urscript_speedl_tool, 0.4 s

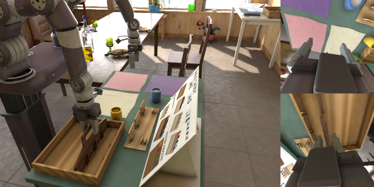R -214 568 660, 0 100 0, -97 0 24, 36. L -43 490 1152, 0 100 0, -21 0 -98, 94. Base. Camera 1538, -1 52 85, 100 2 0

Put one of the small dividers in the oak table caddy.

speedl(in_tool([-0.030, -0.034, -0.125, 0.01, 0.00, 0.02]), a=5) # right
rq_move(158) # right
speedl(in_tool([-0.001, 0.000, -0.001, 0.00, 0.00, 0.00]), a=5) # left
rq_move(0) # left
set_base([0.000, 0.000, 0.000])
